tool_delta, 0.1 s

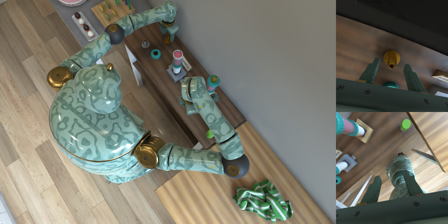R 87 911 275, 0 100 1, 16 1 -99, 50. L 5 1148 772, -1 100 0, 67 1 -74, 56. Base. Camera 1203, 0 96 27, 100 0 0

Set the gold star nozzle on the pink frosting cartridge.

R500500500500500500500 L500500521500500500500 B500500500
